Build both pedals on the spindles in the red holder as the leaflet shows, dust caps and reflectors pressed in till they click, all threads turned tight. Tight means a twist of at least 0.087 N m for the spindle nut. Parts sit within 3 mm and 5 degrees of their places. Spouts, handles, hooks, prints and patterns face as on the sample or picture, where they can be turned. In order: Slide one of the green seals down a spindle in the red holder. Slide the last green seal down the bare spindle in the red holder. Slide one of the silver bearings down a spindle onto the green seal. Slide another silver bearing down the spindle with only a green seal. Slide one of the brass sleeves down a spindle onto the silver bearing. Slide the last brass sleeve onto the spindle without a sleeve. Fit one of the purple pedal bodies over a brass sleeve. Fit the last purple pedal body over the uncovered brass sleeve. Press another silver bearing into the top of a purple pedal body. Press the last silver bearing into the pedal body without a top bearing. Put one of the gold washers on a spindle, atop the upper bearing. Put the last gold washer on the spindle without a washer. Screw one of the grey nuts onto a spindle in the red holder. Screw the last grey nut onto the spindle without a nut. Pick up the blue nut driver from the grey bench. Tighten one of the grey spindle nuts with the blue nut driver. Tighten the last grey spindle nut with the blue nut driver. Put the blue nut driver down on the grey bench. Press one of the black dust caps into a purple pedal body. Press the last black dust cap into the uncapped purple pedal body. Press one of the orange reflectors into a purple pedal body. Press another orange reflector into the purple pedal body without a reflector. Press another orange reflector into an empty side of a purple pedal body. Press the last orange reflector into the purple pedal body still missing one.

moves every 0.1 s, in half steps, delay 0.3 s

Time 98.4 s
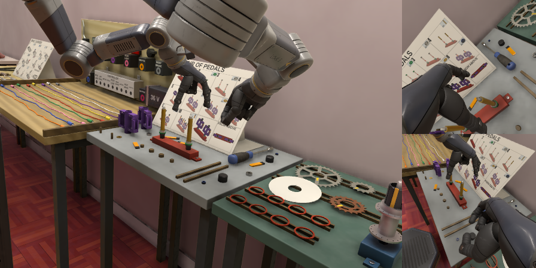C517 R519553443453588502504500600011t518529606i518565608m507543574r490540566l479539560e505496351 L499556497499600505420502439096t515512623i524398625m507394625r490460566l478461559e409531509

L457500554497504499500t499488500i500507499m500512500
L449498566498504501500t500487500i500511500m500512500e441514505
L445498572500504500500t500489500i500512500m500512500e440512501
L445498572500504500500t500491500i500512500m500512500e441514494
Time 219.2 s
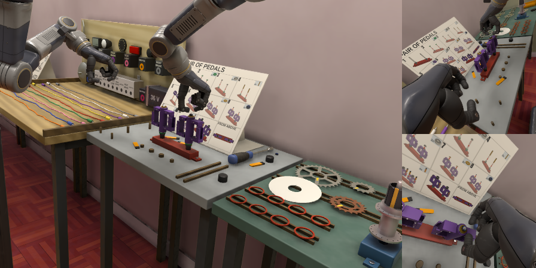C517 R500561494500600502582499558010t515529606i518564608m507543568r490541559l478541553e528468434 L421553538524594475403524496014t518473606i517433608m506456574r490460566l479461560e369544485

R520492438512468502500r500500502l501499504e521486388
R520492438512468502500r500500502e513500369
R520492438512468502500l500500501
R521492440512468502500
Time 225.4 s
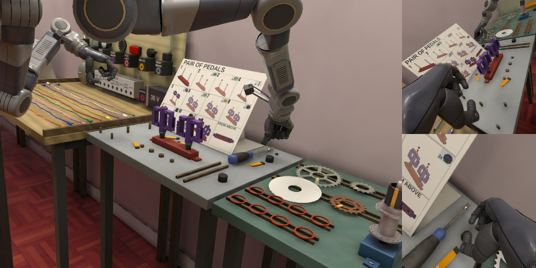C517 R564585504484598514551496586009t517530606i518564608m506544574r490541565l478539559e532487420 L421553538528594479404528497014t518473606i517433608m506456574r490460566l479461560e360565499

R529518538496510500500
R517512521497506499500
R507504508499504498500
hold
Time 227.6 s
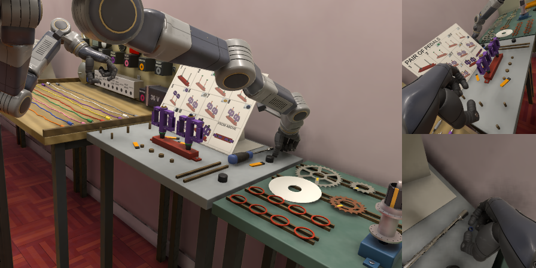C517 R574599518484598508541500591003t517534606i518560608m506544574r490541565l478539559e521518442 L421553538528594479404528497014t518473606i517433608m506456574r490460566l479461560e360565499

Rt500502500i500495500
Rt501500499i500498499
Rt500501499
Rt500500499i500500499
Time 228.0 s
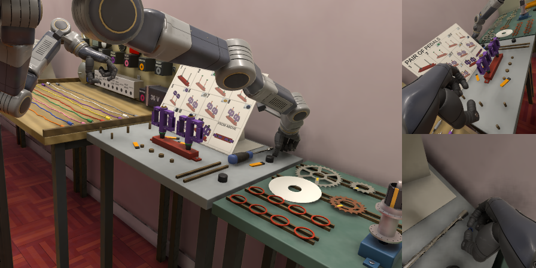C517 R574599518484598508541499591000t517535607i519556609m506544574r490541565l478539559e521518442 L421553538528594479404528497014t518473606i517433608m506456574r490460566l479461560e360565499

Rt500499500i500501500
Ri500502501
Ri500502500
hold
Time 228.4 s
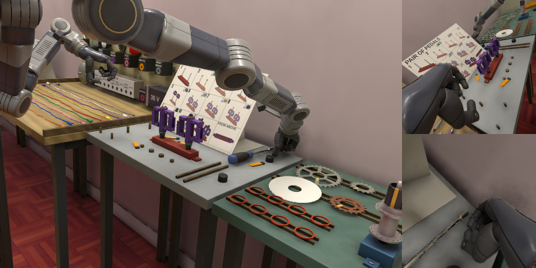C517 R574599518484598508541500591001t518534606i519556608m506544574r490541565l478539559e521518442 L421553538528594479404528497014t518473606i517433608m506456574r490460566l479461560e360565499

Rt500497500i500504500
R497500497t500496500i499508500
Rt500496501i499507500
Rt500497501
Rt500497501i499503500
R497494497
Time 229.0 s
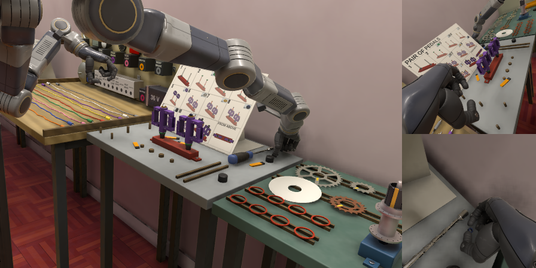C517 R574599518484598508541499591007t518531606i519562608m506544574r490541565l478539559e521518442 L421553538528594479404528497014t518473606i517433608m506456574r490460566l479461560e360565499

R497488497i499501500e508494488
R498480496498500496500t500499500i500499500e518482480
R498472496497500493500t500502500e523468478
R497470497494498485500
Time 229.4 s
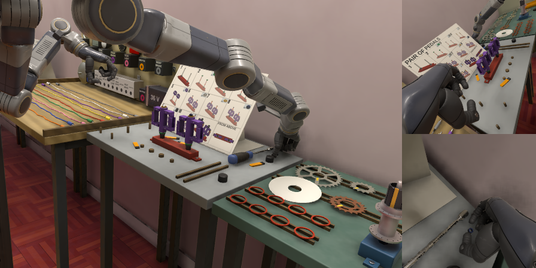C517 R574598518484598507541500591012t518528607i518566608m506544574r490541565l478539559e522517440 L421553538528594479404528497014t518473606i517433608m506456574r490460566l479461560e360565499

R497474499490496480500i500499500
R497482499491496482500
R497488499495498487500e504482498
Re503500497
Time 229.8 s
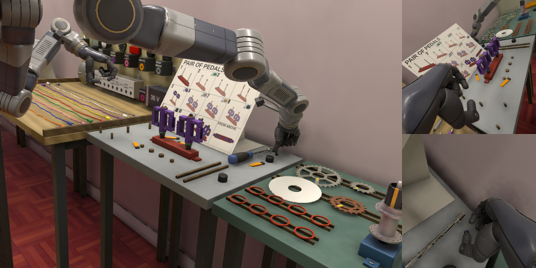C517 R574593517492600504540500592010t518529607i518565608m506544574r490541565l478539559e526508436 L421553537528594479404528497014t518473606i517433608m506456574r490460566l479461560e360565499

hold
hold
hold
hold
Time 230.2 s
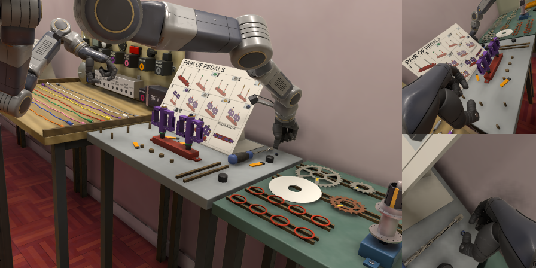C517 R574591517500600500538500592009t518530607i518565608m506544574r490541565l478539559e527505435 L421553538528594479404528497014t518473606i517433608m506456574r490460566l479461560e360565499

hold
R497498497
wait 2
R497498499
hold
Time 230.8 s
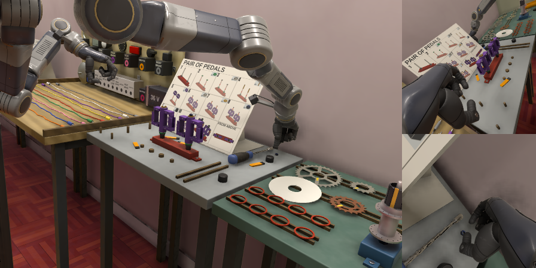C517 R574592517500600500538500592009t518530607i518565608m506544574r490541565l478539559e527505435 L421553538528594479404528497014t518473606i517433608m506456574r490460566l479461560e360565499

hold
R497504497500506500500
R497510497500512500500
R497518499499514498500
R499524498499512498500
R499526498500508500500
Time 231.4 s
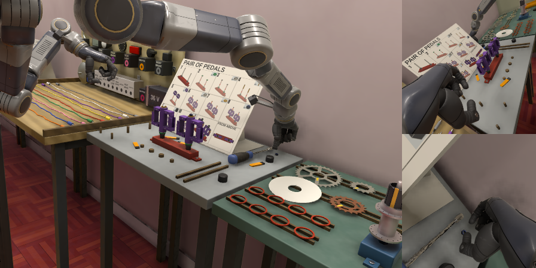C517 R574593517499600500542501591009t518530607i518565608m506544574r490541565l478539559e527505436 L421553538528594479404528497014t518473606i517433608m506456574r490460566l479461560e360565499

R498520496t500503500i501496500
R498512496t500504500i501495500
R499508498i501495500
Rt500503500i500495500
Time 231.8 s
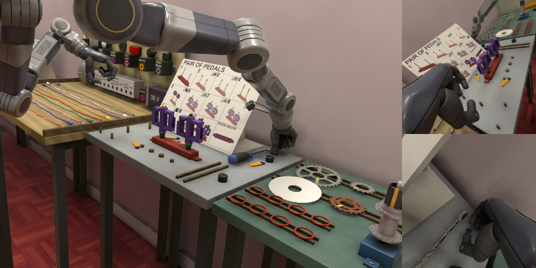C517 R574598517500600499548501588009t518530607i518564608m506544574r490541565l478539559e526508438 L421553538528594479404528497014t518473606i517433608m506456574r490460566l479461560e360565499

Ri500495500
Ri500495500
Rt500502499i500495500
Rt500503499i500495500
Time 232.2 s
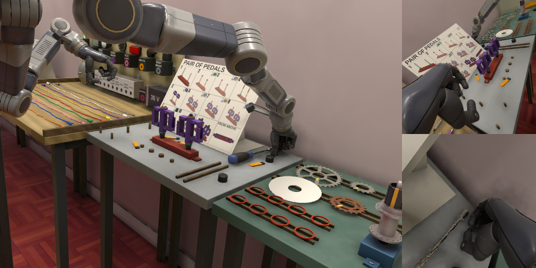C517 R574599518500600500548500588001t518534607i519558608m506544574r490541565l478539559e525509438 L421553538528594479404528497014t518473606i517433608m506456574r490460566l479461560e360565499

Rt500499499i500499500
Rt500502498i500498498m500500499l500500499
R496502495t501504497i501496497m500500497r500500497l501500497
R496496495
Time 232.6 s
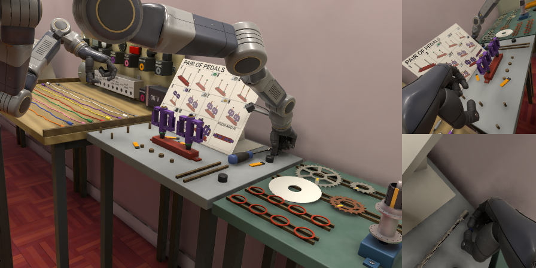C517 R574599518500600500548500588000t517535607i519555608m506544574r490541565l478539559e525509438 L421553538528594479404528497014t518473606i517433608m506456574r490460566l479461560e360565499

R496484491502498499500m500500497r500500497l501501497
R495472487504496500500m500500497r500500497l501501497
R489456474505490502500m500500497
R483442464509484505500m500500497r500500497l500500498
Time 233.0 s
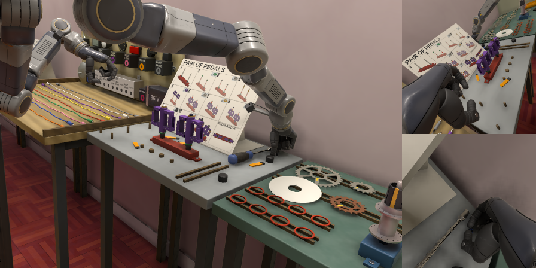C517 R574598517500600500548500588000t518534606i519555607m506544571r490541563l479539556e526507437 L421553538528594479404528497014t518473606i517433608m506456574r490460566l479461560e360565499

R480434456511482506500m500500497r500501497l500500498
R479436454513482505500
R484450466510486504500m500500497r500501497l500501498
R489468479506490504500
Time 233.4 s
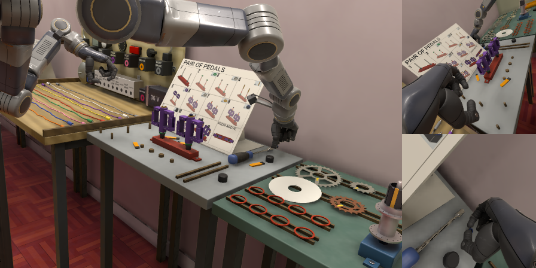C517 R571587511497600506539496592000t518534606i519555607m506544567r490541559l479540554e532498423 L421553538528594479404528497014t518473606i517433608m506456574r490460566l479461560e360565499

R494484490
Rm500501498r500501499l500501499
hold
hold
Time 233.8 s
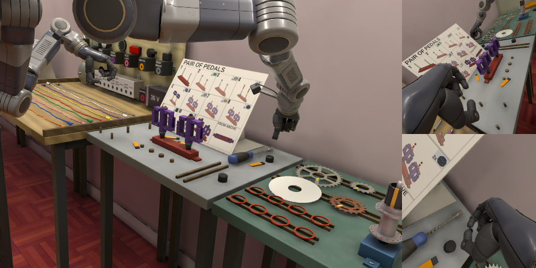C517 R568579505494599511532492595000t518534606i519555607m506544564r490542557l478541552e534495413 L421553537528594479404528497014t518473606i517433608m506456574r490460566l479461560e360565499

hold
R497500499
Re500502504 Le502494495
Re500500504 Le506488489
R499500498e500500504 L497502499e510484483
Re499500507 Le511482480
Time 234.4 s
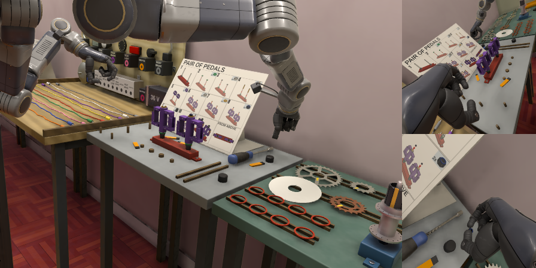C517 R568579506494599511532492595001t518534606i519555607m506545563r490542556l478542551e534495413 L421553537528594479404528497014t518473606i517433608m506456574r490460566l479461560e360564499

Re497498508 Le511476478
Re497496508 L499500498e514472477
Re496496510 Le515470474
Re494498511 Le516468476
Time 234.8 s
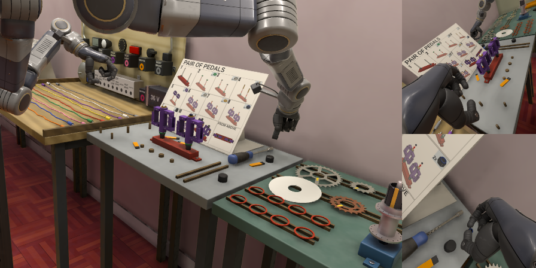C517 R568579505494599511532492595001t518534606i519555607m506545563r490542556l478542551e534494414 L421553538528594479404528497014t518473606i517433608m506456574r490460566l479461560e363560494

Re493498509 Le514466477
Re491498510 Le515466479
R499498498e491496510 Le514466481
Re491498510 Le513468484
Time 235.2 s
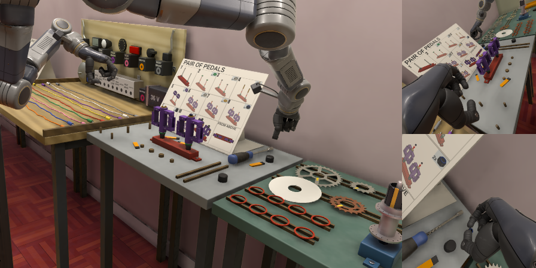C517 R568579506494599511532492595001t518534606i519555607m506545563r490542556l478542551e533493416 L421553537528593479404528497014t518473606i517433608m506456574r490460566l479461560e366554488

Re491498510 Le510472487
R497498499e491498510 L499498498e509476490
Re493498509 Le506480493
Re494500507 Le503484497
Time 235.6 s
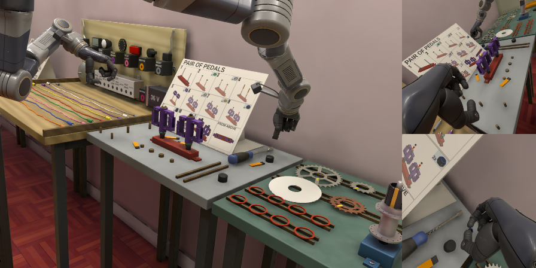C517 R568579505494599511532492595001t518534606i519555607m506545563r490542556l478542551e531492417 L421553538528593479404529497014t518473606i517433608m506456574r490460566l479461560e369547484

L497498499
hold
hold
hold
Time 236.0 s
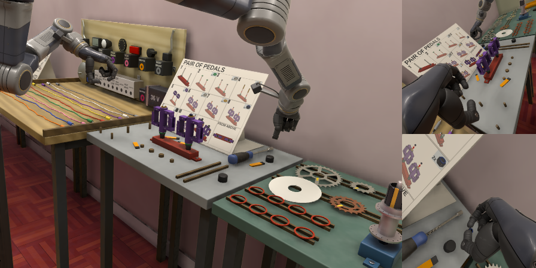C517 R568579506494599511532492595001t518534606i519555607m506545563r490542556l478542551e530491418 L421553537528594479404528497014t518473606i517433608m506456574r490460566l479461560e370544483

R491488495 L499498498497500503500
R482478492 L500498500494500507500
R469464487 L500498500489500511500
R453450480499500498500 L501498502483500516500
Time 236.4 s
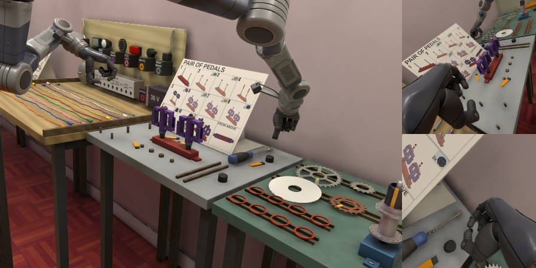C517 R568579505494599511531492595001t518534606i519555607m506545563r490542556l478542551e530490417 L421553537527594478404527497014t518473606i517433608m506456574r490460566l479461560e370544483

R442438474 L501498502480500519500
R433434473497498499500 L501498502480500521500
R426438476 L501500502480500519500
R422448482 L501500502482500518500
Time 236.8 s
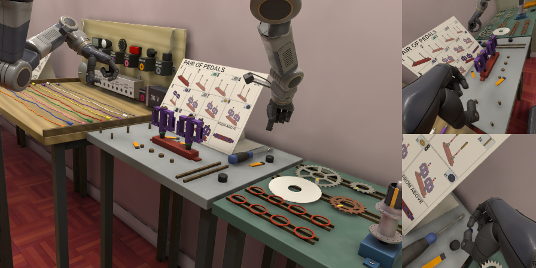C517 R559569502495599511532491595001t518534606i519555607m506545563r490542556l478542551e534474412 L421553538517593467401516495014t518473606i517433608m506456574r490460566l479461560e366542490

R415464492498500501500 L500500500486500514500
R412476501 L499498498492500507500
R421488507e477454548 L499498498497500503500
R434496508497498499500e487482531
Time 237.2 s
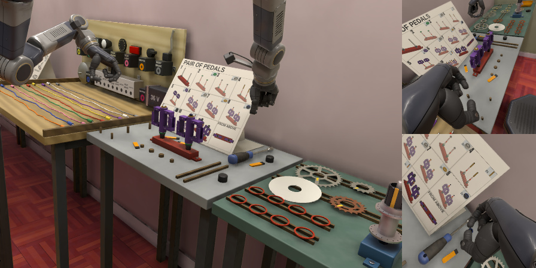C517 R542558498496599509531492595001t518534606i519555607m506545563r490542556l478542551e531451416 L421553538504589455400501494014t518473606i517433608m506456574r490460566l479461560e363539499

R442500506e491494525 L499500498500500500500
R434500508e489494531
R416498511498500501500e482492542
R402498514e479496550
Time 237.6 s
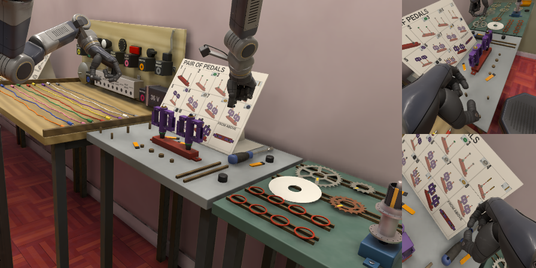C517 R527556500496600508530494595001t518534606i519555607m506545563r490542556l478542551e527444425 L421553538502588453400499494014t518473606i517433608m506456574r490460566l479461560e363538499

R399500517499500498500e484510545
R403502522499500498500e489522541
R407504527497500499500e491534542
R411506536e492548544
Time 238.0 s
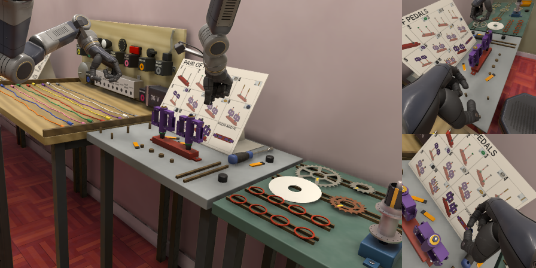C517 R507556503497600507530494595001t518534606i519555607m506545563r490542556l478542551e524444434 L421553538503588453400500494014t518473606i517433608m506456574r490460566l479461560e363538499

R413510546e492562544
R421512550500500500500e488568544
R432510545499498498500e482560542
R447506535e478542537
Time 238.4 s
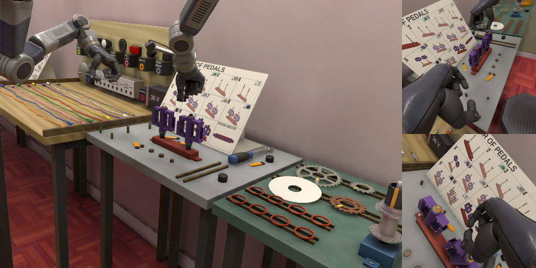C517 R488558511497600506530495595001t518534606i519555607m506545563r490542556l478542551e522454443 L421553538503588453400500494014t518473606i517433608m506456574r490460566l479461560e363538499

R465504521500500500500
R480502510
hold
hold
